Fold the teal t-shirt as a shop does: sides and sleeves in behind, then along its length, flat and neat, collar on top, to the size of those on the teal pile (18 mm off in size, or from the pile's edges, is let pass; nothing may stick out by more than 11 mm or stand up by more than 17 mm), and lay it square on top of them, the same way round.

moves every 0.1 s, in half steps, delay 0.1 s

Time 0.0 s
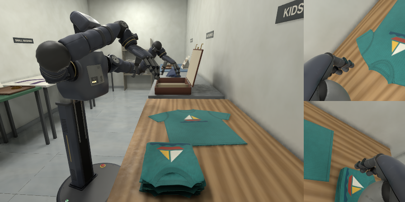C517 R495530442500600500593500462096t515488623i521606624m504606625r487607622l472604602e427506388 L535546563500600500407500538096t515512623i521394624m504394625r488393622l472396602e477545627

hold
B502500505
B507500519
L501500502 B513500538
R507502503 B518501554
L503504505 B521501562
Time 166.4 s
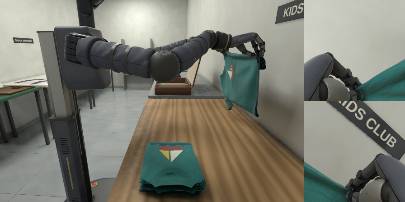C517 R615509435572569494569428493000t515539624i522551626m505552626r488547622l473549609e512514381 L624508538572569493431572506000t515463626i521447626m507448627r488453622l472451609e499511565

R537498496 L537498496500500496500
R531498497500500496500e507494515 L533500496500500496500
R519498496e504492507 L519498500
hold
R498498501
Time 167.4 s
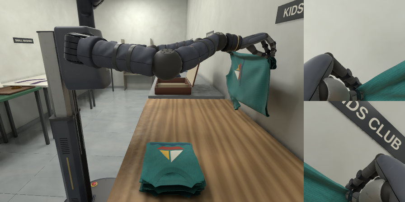C517 R623509434574567493567426494000t515539624i522551626m505552626r488547622l473549609e514513384 L633508537574567493433574506000t515463626i521447626m507448627r488453622l472451609e503507556

hold
hold
hold
hold
hold
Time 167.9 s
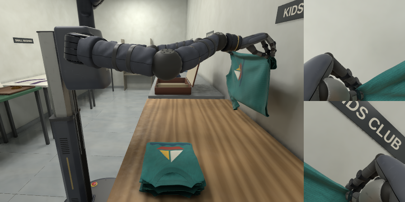C517 R623509434574567493567426494000t515539624i522551626m505552626r488547622l473549609e514513384 L632508537574567493433574506000t515463626i521447626m507448627r488453622l472451609e503507556

hold
hold
hold
hold
hold
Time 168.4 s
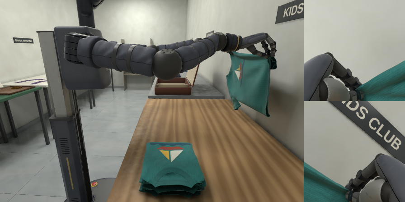C517 R623509434574567493567426494000t515539624i522551626m505552626r488547622l473549609e514513384 L632508537574567493433574506000t515463626i521447626m507448627r488453622l472451609e503507556

hold
hold
hold
hold
hold
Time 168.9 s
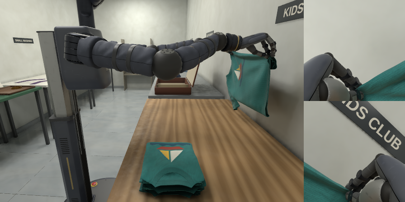C517 R623509434574567493567426494000t515539624i522551626m505552626r488547622l473549609e514513384 L633508537574567493433574506000t515463626i521447626m507448627r488453622l472451609e503507556

hold
hold
R493506500 L493506500501500502500
R487512501501500502500 L487512501
R482516501 L483516503501500502500
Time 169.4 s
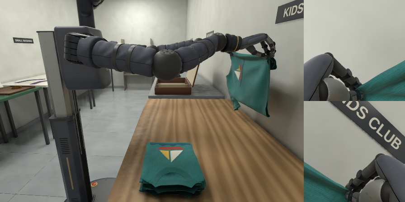C517 R622510434574567493567426494000t515539624i522551626m505552626r488547622l473549609e513514384 L631510537574567493433574506000t515463626i521447626m507448627r488453622l472451609e503508558

R479516501500500504500 L480518503499500503500
R479520501 L478518502499500503500
R479520501499500503500 L476522503500500504500
R476522503500500504500 L476522503
R475524501 L476524503499500503500
